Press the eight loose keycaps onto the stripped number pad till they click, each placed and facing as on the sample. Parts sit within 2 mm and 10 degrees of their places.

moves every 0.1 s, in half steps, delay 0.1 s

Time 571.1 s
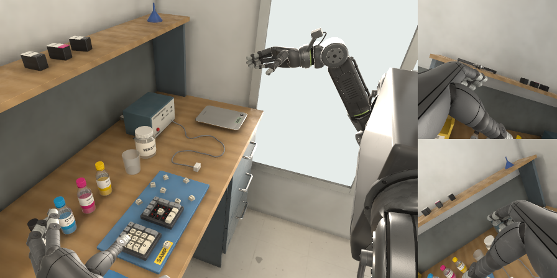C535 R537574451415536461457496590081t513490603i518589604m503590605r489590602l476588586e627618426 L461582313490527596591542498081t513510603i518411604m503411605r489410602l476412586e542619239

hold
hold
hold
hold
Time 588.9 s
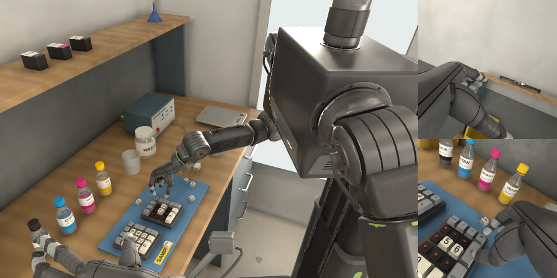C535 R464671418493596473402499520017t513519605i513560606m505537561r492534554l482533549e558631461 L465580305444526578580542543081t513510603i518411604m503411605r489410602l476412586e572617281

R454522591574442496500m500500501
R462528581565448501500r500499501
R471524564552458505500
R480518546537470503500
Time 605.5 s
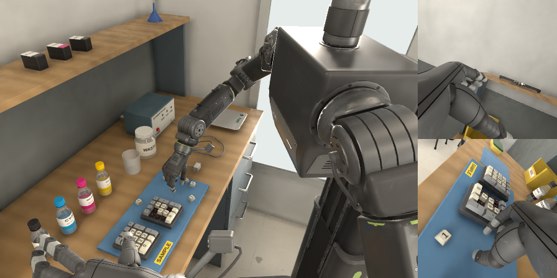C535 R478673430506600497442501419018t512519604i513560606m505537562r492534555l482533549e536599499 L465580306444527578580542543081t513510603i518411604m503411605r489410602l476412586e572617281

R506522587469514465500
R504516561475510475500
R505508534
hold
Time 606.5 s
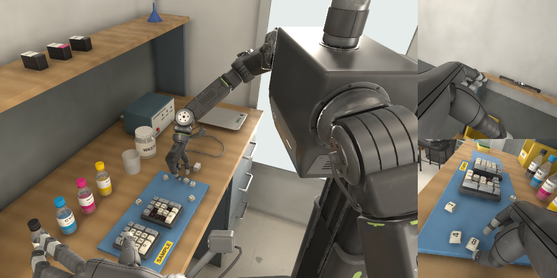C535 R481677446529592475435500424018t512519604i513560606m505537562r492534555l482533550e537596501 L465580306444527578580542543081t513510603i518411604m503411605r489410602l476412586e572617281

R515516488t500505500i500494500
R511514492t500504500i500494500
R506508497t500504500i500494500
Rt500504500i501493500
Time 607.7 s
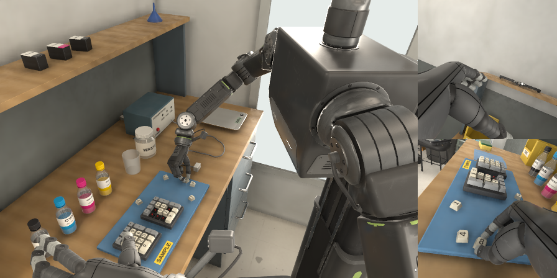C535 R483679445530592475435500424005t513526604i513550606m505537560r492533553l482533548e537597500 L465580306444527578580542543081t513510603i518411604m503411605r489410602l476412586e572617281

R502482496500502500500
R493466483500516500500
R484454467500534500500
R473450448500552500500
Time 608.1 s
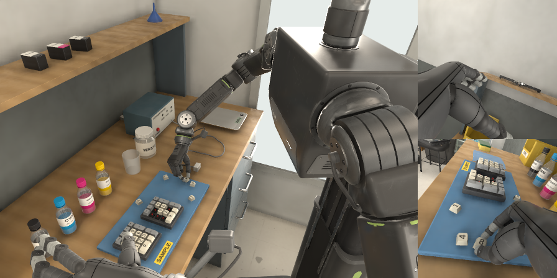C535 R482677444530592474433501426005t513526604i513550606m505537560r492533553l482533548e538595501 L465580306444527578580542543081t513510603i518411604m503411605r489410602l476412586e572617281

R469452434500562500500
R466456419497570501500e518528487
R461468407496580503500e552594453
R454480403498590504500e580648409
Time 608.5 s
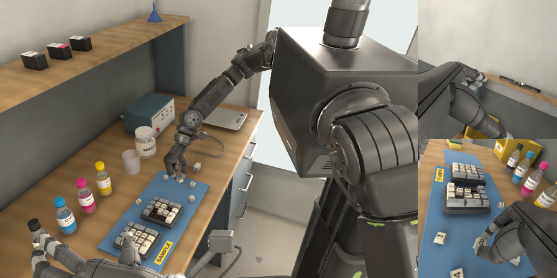C535 R478670435522592468414502449005t512526604i513549606m505537560r492533553l482533548e537593502 L465580306444527578580542543081t513510603i518411604m503411605r489410602l476412586e572617281

R447490407500600504500
R444496414501604503500
R450508419501600503500
R459516428502588501500
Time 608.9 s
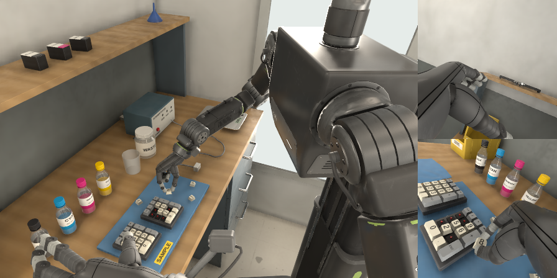C535 R470668418503592460400501493005t512526604i513549606m505537560r492533553l482533548e548617485 L465580306444527578580542543081t513510603i518411604m503411605r489410602l476412586e572617281

R470518441502568501500
R482516457503548499500
R492510473500528500500
hold
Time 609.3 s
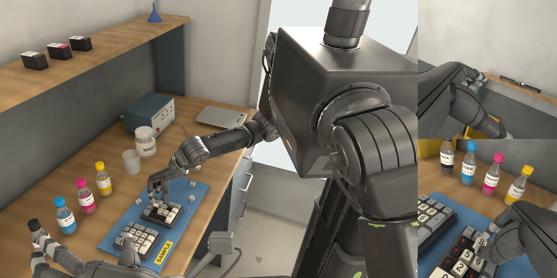C535 R463670408487592463406500533005t512526604i513549606m505537560r492533553l482533548e554632459 L465580305444527578580542543081t513510603i518411604m503411605r489410602l476412586e572617281

R501504498500506500500
hold
hold
hold
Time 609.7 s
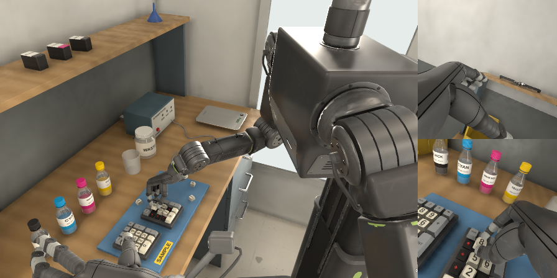C535 R462671406485592463408500539005t512526604i513549606m505537560r492533553l482533548e555633454 L465580306444527578580542543081t513510603i518411604m503411605r489410602l476412586e572617281

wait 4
R503502504500498500500
R503504504500496500500
R503506504t501503499m500500499r500501499l500500499
R501506503
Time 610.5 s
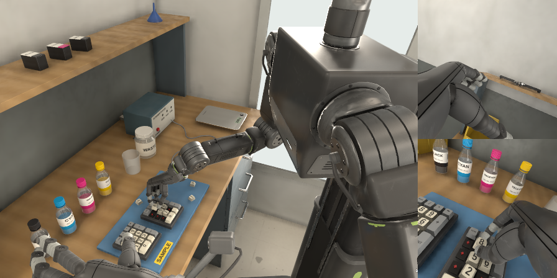C535 R462672406485592464408500538005t512526604i513549606m505537560r492533553l482533548e555633455 L465580305444526578580542543081t513510603i518411604m503411605r489410602l476412586e572617281

hold
hold
hold
Rt500502500i500499500
Rt500501500i500501500
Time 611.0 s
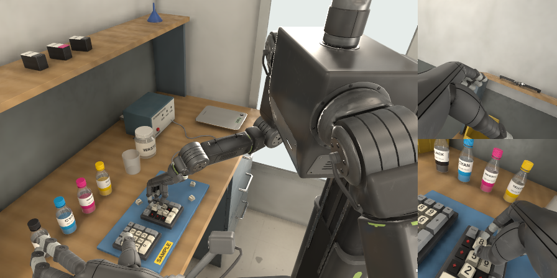C535 R462672406485592463407500538005t513525604i513549606m505537559r492534552l482533547e554633455 L465580305444526578580542543081t513510603i518411604m503411605r489410602l476412586e572617281

Rt500499500
Rt500498500i500502500
Rt500497500i500503500
Rt500497500i499504500
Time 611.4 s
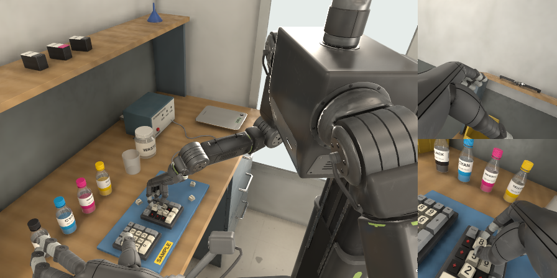C535 R462672406485592463407500538007t513524604i513550606m505537559r492534552l482533547e554633455 L465580305444526578580542543081t513510603i518411604m503411605r489410602l476412586e572617281

Rt500491500i499512500m500500501r500500501l500500501
Rt500490500i499512499m500500502r500500502
Ri500511499l500500501
Rt500499500i500507499m500500502r500500502l500500501
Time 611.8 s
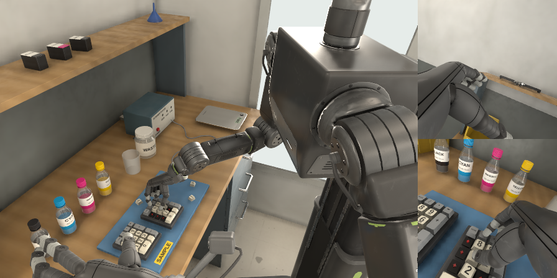C535 R462672406485592463407500538019t513517604i513559605m505537560r492534553l482533548e554633455 L465580305444526578580542543081t513510603i518411604m503411605r489410602l476412586e572617281

R506496501499500497500t500504500i500500501l500500502
R514492496498500495500t500506500i500497501
R520490492496500491500i500496500m500500499r500500499l501500500
R526492489495500488500t500503500i501497500m500500498r500500498l501500498
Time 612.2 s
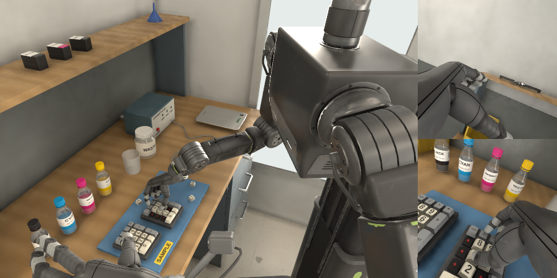C535 R463672406487592463407501538020t513518604i513563606m505537562r492534555l482533550e555633455 L465580305444527578580542543081t513510603i518411604m503411605r489410602l476412586e572617281

R525496491495500488500t500501500i500498500m500500501r500499500l501500500
R517502493t500498500r500500501l500500501
R511508497
R505510498499500497500
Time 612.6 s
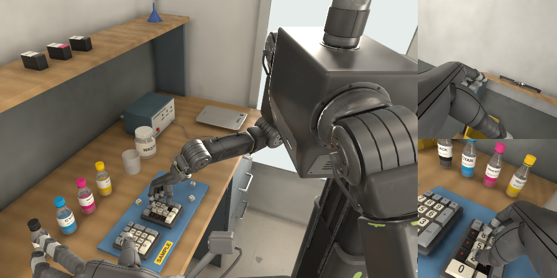C535 R467671404492592461408508538017t513519604i513560605m505537562r492534555l482533550e556633455 L465580305444526578580542543081t513510603i518411604m503411605r489410602l476412586e572617281

R504508500
hold
hold
R502498501
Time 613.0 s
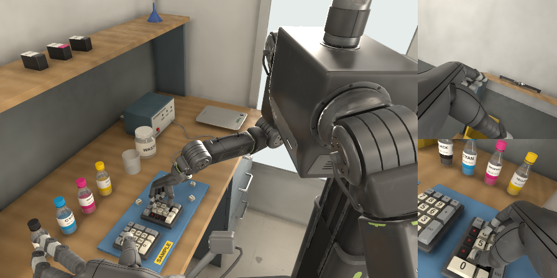C535 R467672404492592461408508538018t513518604i513561605m505537563r492534555l482533550e556633454 L465580305444526578580542543081t513510603i518411604m503411605r489410602l476412586e572617281

R499492502500498500500e492498511
R489490508502484501500i500498500
R477492517504466502500
R462496525508444502500
R448498534510426503500i499500500
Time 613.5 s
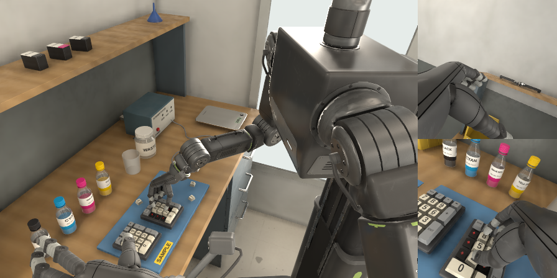C535 R466671405495592461405508531018t513518604i513560605m505537563r492534555l482533550e553632458 L465580305444526578580542543081t513510603i518411604m503411605r489410602l476412586e572617281

R441496539511414506500
R436496543510408507500
R437504546507406508500
R436512548507408508500
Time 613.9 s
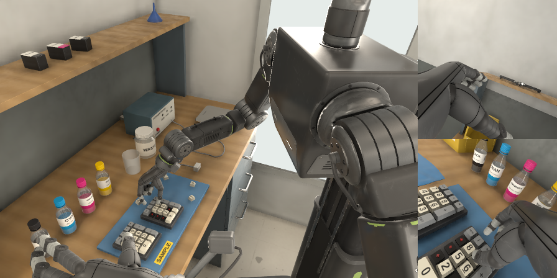C535 R458672410509594468401505488018t513518604i512560605m505537563r492534555l482533550e537624473 L465580306444527578580542543081t513510603i518411604m503411605r489410602l476412586e572617281

R440520545506414510500i501500500
R445522541503424511500
R455520530502440510500
R468514522500456509500
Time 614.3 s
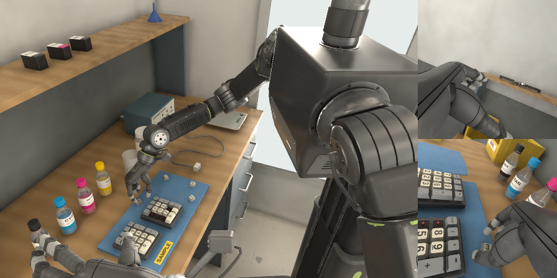C535 R448675417518596479420502440018t513518604i513560605m505537563r492534555l482533550e518614478 L465580306444527578580542543081t513510603i518411604m503411605r489410602l476412586e572617281

R482508513499472506500
hold
hold
hold
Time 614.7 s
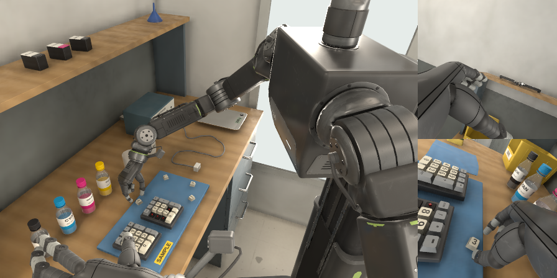C535 R444677420518597482430500429018t513518604i513560605m505537563r492534555l482533550e515613476 L465580306444527578580542543081t513510603i518411604m503411605r489410602l476412586e572617281

hold
hold
R508506493t499502500i499497500
R515512490501500498500t500505500i500495500
R515514488i500495500
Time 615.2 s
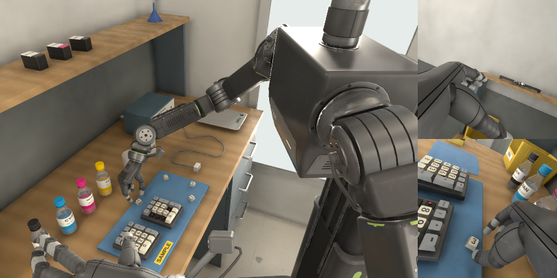C535 R444677419518597482431500428017t513518604i513559605m505537563r492534555l482533550e515613476 L465580306444527578580542543081t513510603i518411604m503411605r489410602l476412586e572617281

R511512492t500504500i500494500
R507506495t500504500i500494500
Ri500494500
Rt500504500i501494500
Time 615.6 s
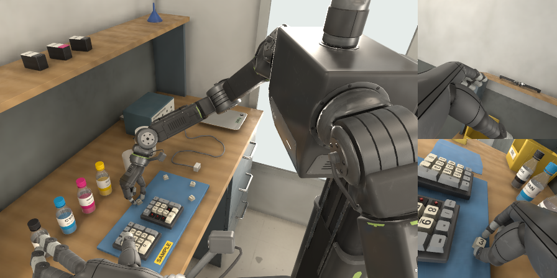C535 R446679418519597482431501428008t513524604i513552606m505537563r492534555l482533550e515614475 L465580306444527578580542543081t513510603i518411604m503411605r489410602l476412586e572617281

Rt500504500i501495500
Rt500503499i501496498m500500499
R502500501m500500498r500500499l500500499
Rt500502499m500500497r500500498l500500498
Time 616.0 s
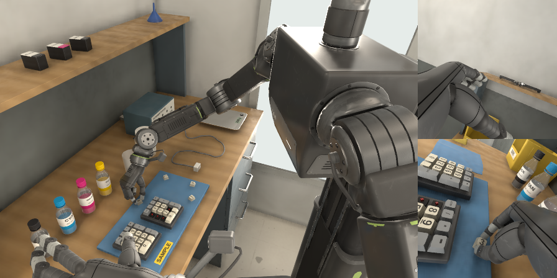C535 R446679418519597482431501428005t513526605i513549606m505537563r492534555l482533550e515614475 L465580306444527578580542543081t513510603i518411604m503411605r489410602l476412586e572617281

Ri500497499
R502498501
R502492501
R504482500502502501500
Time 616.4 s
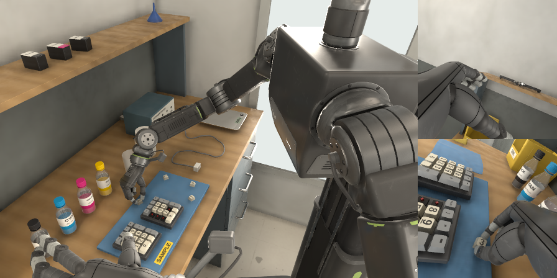C535 R446679418519597482431501428006t513525604i513549605m505537560r492534553l482533548e515614475 L465580306444527578580542543081t513510603i518411604m503411605r489410602l476412586e572617281

R514466496502516501500
R529452493502534501500
R549446485500556500500
R564446477500574500500e583520528
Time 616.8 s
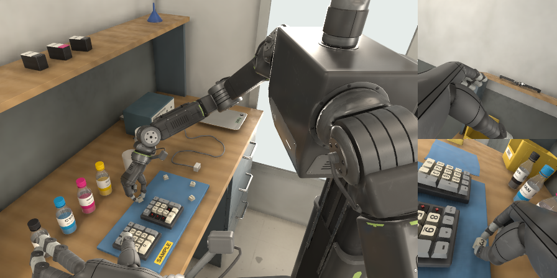C535 R448675417518597482426501433006t513525604i513549605m505537560r492534553l482533548e518613478 L465580306444527578580542543081t513510603i518411604m503411605r489410602l476412586e572617281

R571460472497586501500e602544500
R572474470496592503500
R572486470498596504500
R571494472499598502500
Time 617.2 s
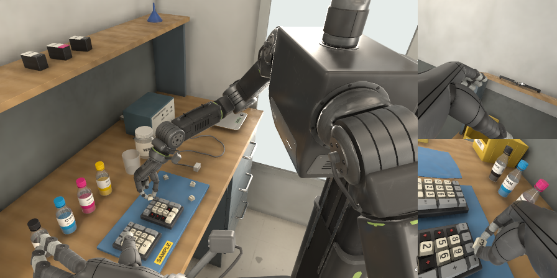C535 R459669412508597476403502475006t513525604i513549605m505537560r492534553l482533548e536621478 L465580306444527578580542543081t513510603i518411604m503411605r489410602l476412586e572617281

R568504477501592503500
R562514481502584501500
R550518486502566501500
R538516488502548501500
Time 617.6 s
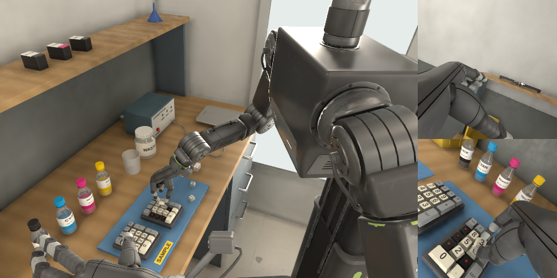C535 R468669408496597474402501518006t513525604i513549605m505537560r492534553l482533548e550629466 L465580306444526578580542543081t513510603i518411604m503411605r489410602l476412586e572617281

R524510492500528500500
hold
R506504501t501503499m500500499r500500499
R504502502
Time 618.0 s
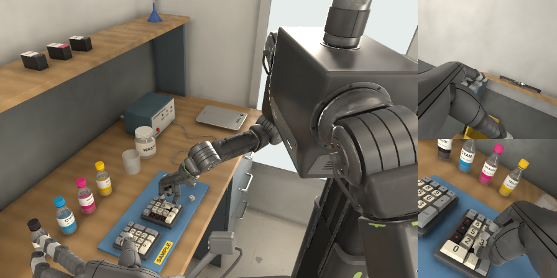C535 R472671407491597476407500538006t513525604i513549605m505537560r492534553l482533548e557632458 L465580305444526578580542543081t513510603i518411604m503411605r489410602l476412586e572617281

hold
hold
R502502501500496500500
R502506501500492500500
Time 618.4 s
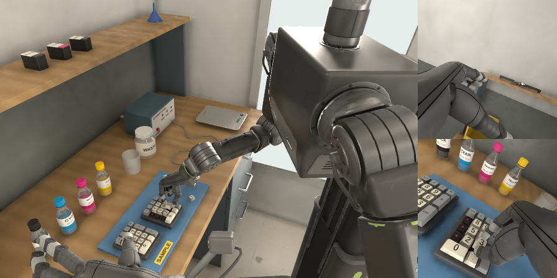C535 R473671407491597476408501538006t513525604i513549605m505537559r492534553l482533548e557632457 L465580305444527578580542543081t513510603i518411604m503411605r489410602l476412586e572617281

R502508501
R502506501500494500500
R502504501
hold
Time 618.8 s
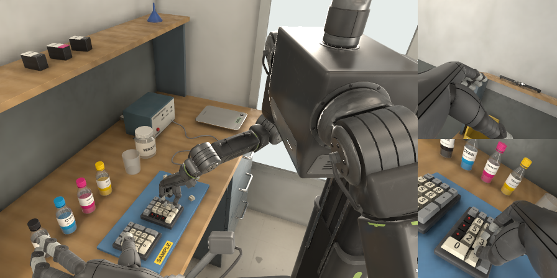C535 R473672407492597476406501535006t513525604i513549605m505537559r492534553l482533548e557632458 L465580305444527578580542543081t513510603i518411604m503411605r489410602l476412586e572617281

hold
hold
Rt500502500i500499500
Rt499500500i500499500
Rt500499500i500501500
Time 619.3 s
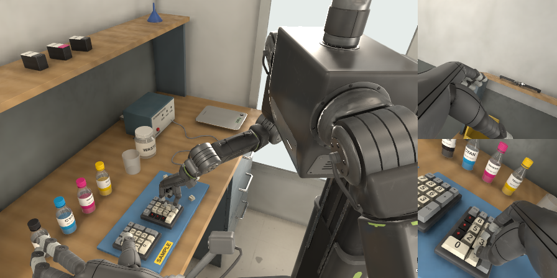C535 R473672407492597476406501535006t513525604i513549605m505537559r492534553l482533548e557632459 L465580305444526578580542543081t513510603i518411604m503411605r489410602l476412586e572617281

Rt500498500i500502500
Rt501498500i500503500
Rt500497500i499504500
Rt500494500i499510500m500500501r500500501l500500501
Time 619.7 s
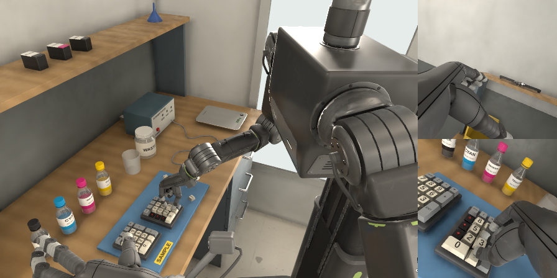C535 R473672407492597476406501535008t513523604i513550605m505537559r492534553l482533548e557632459 L465580305444526578580542543081t513510603i518411604m503411605r489410602l476412586e572617281

Rt499496500i499511500m500500502r500500502
Ri500510500l500500502
Ri500507500m500500502r500500502
R506496501501500498500
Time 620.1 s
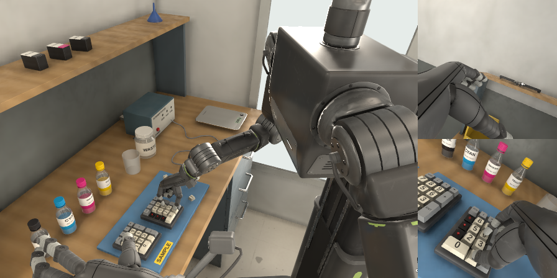C535 R473672407492597476406501535018t513518604i513561605m506537560r492534554l482533549e557632459 L465580305444526578580542543081t513510603i518411604m503411605r489410602l476412586e572617281

R513490498498500495500i500501500
R521486495496500491500i500497500m500500501
R526488493495500488500i500496500e502498505
R526496493495500488500
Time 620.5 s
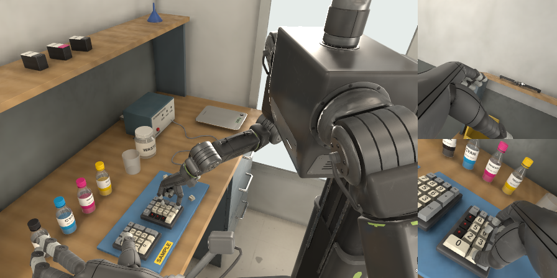C535 R474671406494597475406503535020t513518604i513564605m506537562r492534555l482533550e557632459 L465580305444527578580542543081t513510603i518411604m503411605r489410602l476412586e572617281

R518502496
R513508498498500495500
R507510499
R504508500
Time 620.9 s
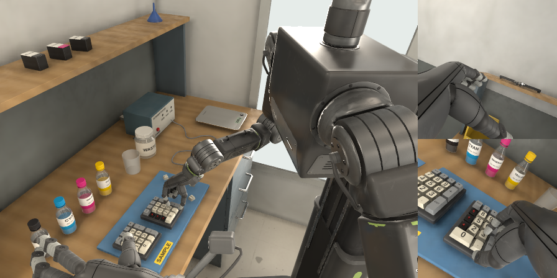C535 R477671405499596473407508535018t513518604i513561605m506537562r492534555l482533550e558632459 L465580305444526578580542543081t513510603i518411604m503411605r489410602l476412586e572617281

R502506501
hold
Ri500499500
hold
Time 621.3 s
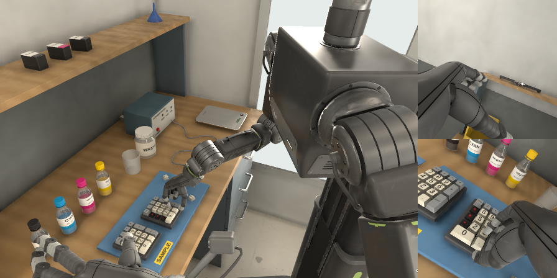C535 R478672405499596473407509535018t513518604i513561605m506537562r492534555l482533550e558632459 L465580305444526578580542543081t513510603i518411604m503411605r489410602l476412586e572617281

hold
R502496501
R503490506502500501500
R508488523504498500500
R516490547511498501500
R527494578516494499500
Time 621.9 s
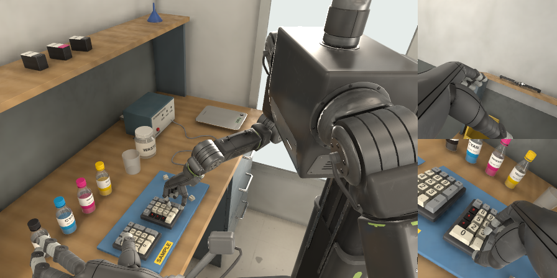C535 R478671406499597474406508534018t513518604i513560605m506537562r492534555l482533550e558632460 L465580305444526578580542543081t513510603i518411604m503411605r489410602l476412586e572617281

R534500602522492500500
R540506616525490500500e531448591
R540516621527490501500e532440594
R539524615525492500500
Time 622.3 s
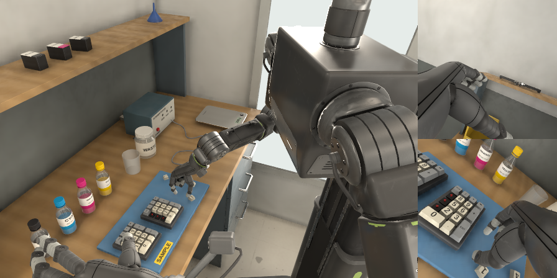C535 R483671420499599484405505532018t513518604i513560605m506537562r492534555l482533550e562626470 L465580305444526578580542543081t513510603i518411604m503411605r489410602l476412586e572617281

R534530602522492500500
R527526582518494500500
R521520559513496500500
R513512536509498500500
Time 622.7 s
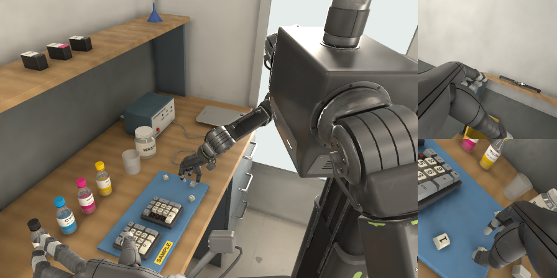C535 R488675437500600496404501528018t513518604i513560605m506537562r492534555l482533550e567617482 L465580306444526578580542543081t513510603i518411604m503411605r489410602l476412586e572617281

hold
hold
hold
hold
